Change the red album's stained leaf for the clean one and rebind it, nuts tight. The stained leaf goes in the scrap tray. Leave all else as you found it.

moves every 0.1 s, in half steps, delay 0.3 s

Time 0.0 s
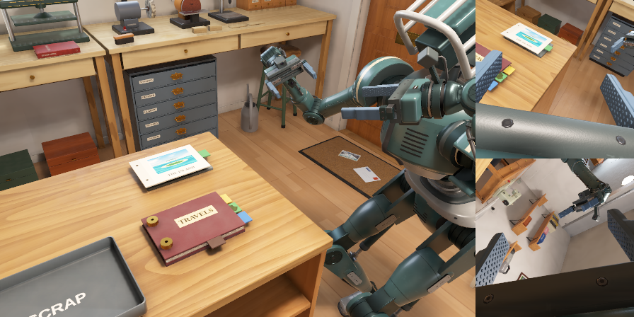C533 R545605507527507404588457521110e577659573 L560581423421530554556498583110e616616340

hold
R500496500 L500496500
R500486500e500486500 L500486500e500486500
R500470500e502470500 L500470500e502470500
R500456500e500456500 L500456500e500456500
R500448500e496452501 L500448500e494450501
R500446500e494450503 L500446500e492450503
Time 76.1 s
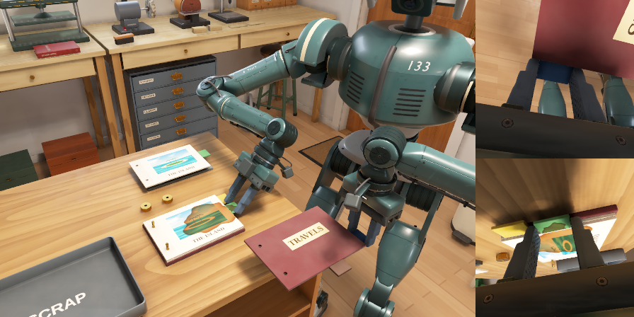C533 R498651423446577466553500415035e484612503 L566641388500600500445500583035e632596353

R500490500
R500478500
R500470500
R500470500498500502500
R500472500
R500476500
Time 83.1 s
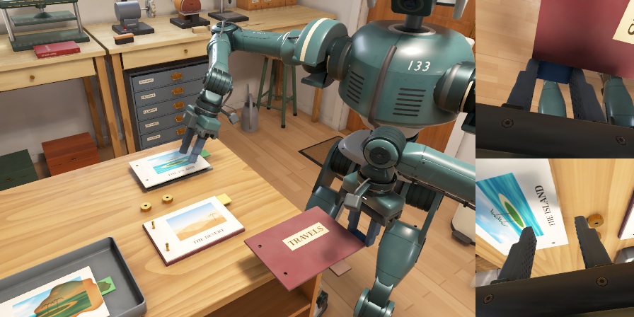C533 R469638465462589476553500415044e497576554 L567641388500600500445500583035e632596353

R514516545
R510512531
hold
hold
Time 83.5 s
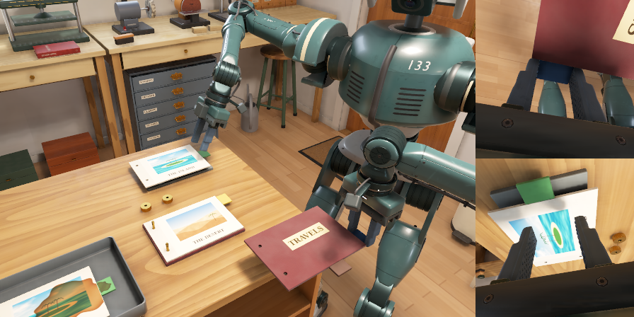C533 R474641480463590477553500415044e507567563 L566641388500600500445500583035e632596353

hold
R498514500
R500526500
R502530500
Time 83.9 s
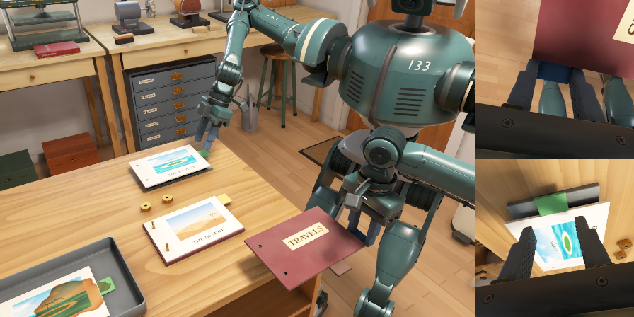C533 R475642482463590477553500415044e509566564 L566641388500600500445500583035e632596353

R502526500
R500520500
R500516500
hold
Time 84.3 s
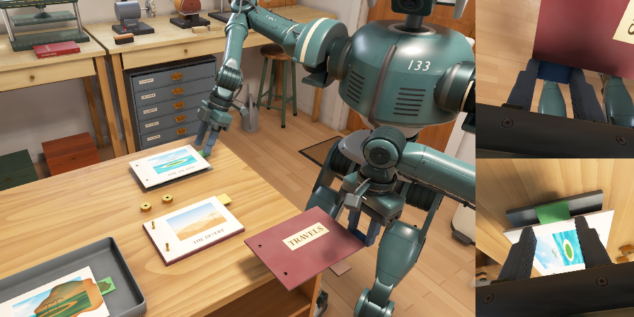C533 R475647482463590477553500415044e507567562 L566641388500600500445500583035e632596353

hold
hold
R500500500500500500476
hold
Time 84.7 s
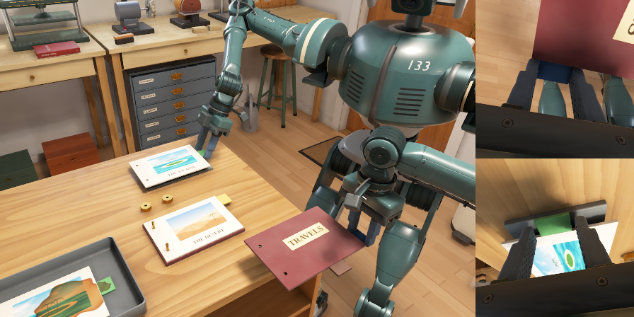C533 R475649482463590477553500415044e506568562 L566641388500600500445500583035e632596353

hold
hold
hold
hold
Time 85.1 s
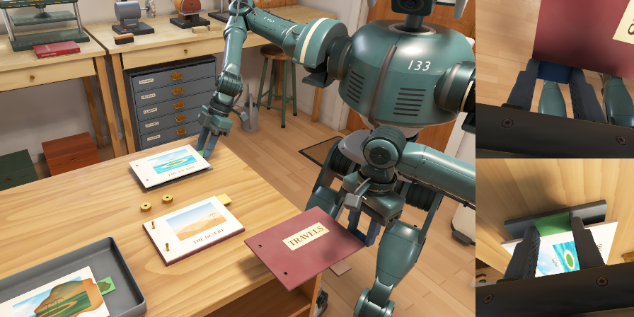C533 R475649482463590477553500415035e506568562 L567641388500600500445500583035e632596353

R500484500
R501468496
R510466470
R521474443
R531486417
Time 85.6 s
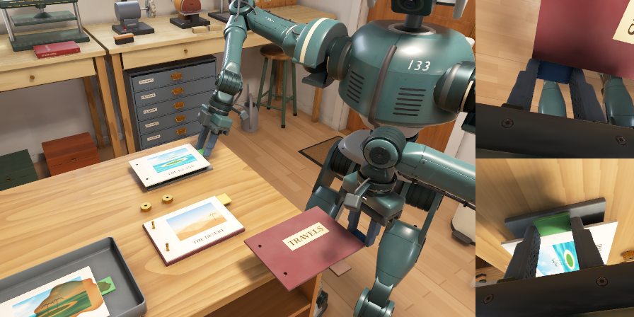C533 R475646482463590477553500415035e507567562 L566641388500600500445500583035e632596353

R538496402
R540500394
R540500394
R541498396
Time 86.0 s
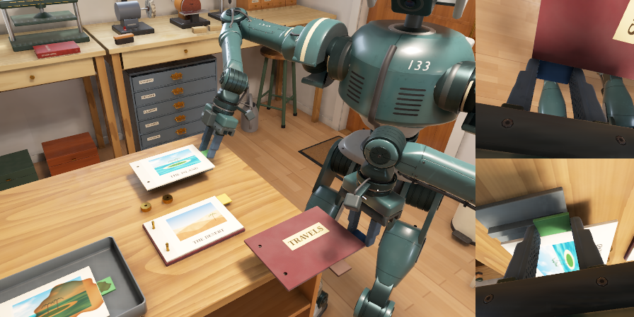C533 R481643466463590478553500415035e495579552 L566641388500600500445500583035e632596353

R543500396e459568372
R539500400e473552372
R538500404e484542381
R532502423498498500500
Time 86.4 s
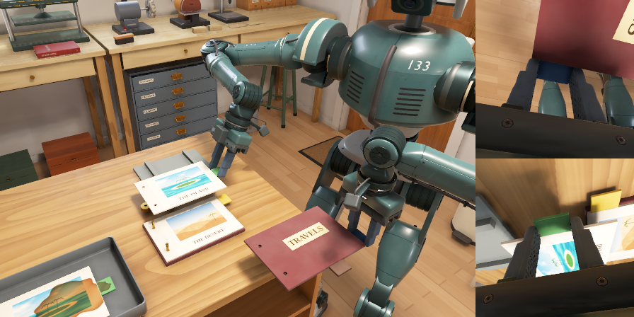C533 R489643444463590478553500415035e483596527 L566641388500600500445500583035e632596353

R523504443
R517506459
R512506468
R506504483
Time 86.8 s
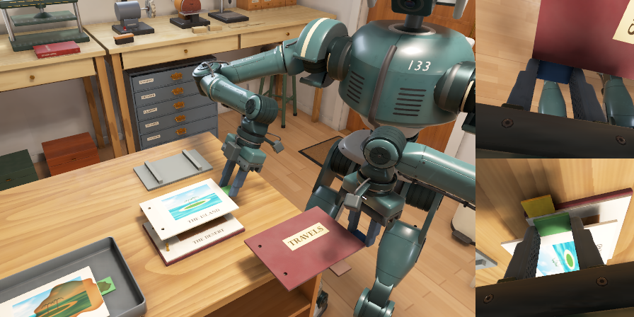C533 R496643427463590477553500415035e481603506 L566641388500600500445500583035e632596353

hold
R500500500
hold
R502500500
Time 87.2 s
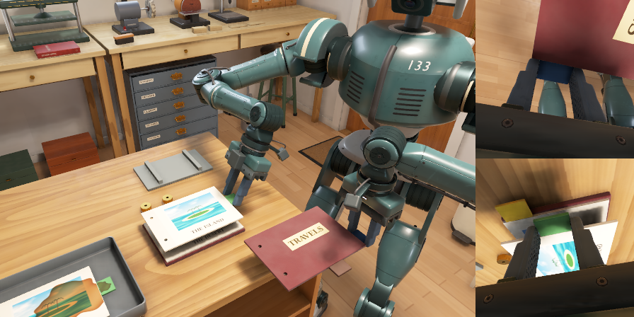C533 R497644423464590477553500415035e482605501 L566641388500600500445500583035e632596353

R502502502
R502504502
R502508500
R502510500
R500510500
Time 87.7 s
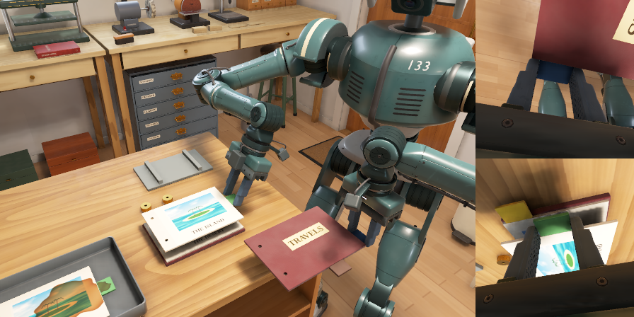C533 R498645423464590477553500415035e482605501 L566641388500600500445500583035e632596353

R498512500
R500514500
R500516502
R500518500
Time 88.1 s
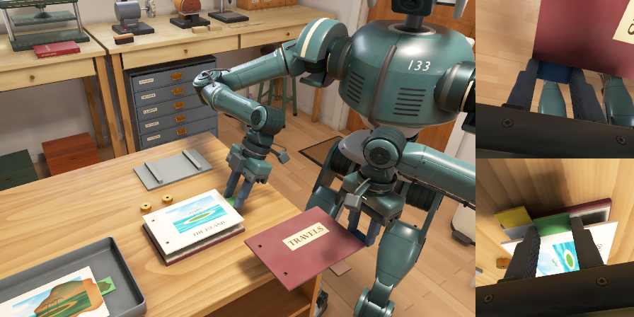C533 R498647423464590477553500415035e482606501 L566641388500600500445500583035e632596353

R500516500
R502508500
hold
R500500500
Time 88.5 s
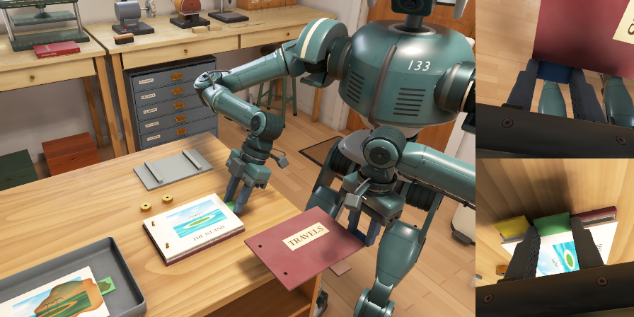C533 R498651423463590477553500415035e483608502 L566641388500600500445500583035e632596353

hold
R500500500500500500510
R500500500500500500509
hold
hold
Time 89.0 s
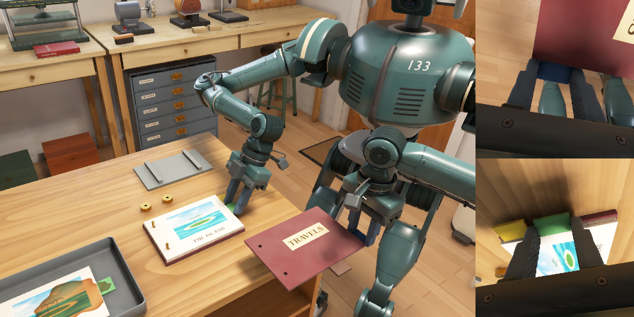C533 R498651423464590477553500415036e483608502 L567641388500600500445500583035e632596353

R500498500 L496500501
R500482500 L485500506
R498464500 L468500514
R488446502504494499497 L445500525
R473440506507486495500 L426502534
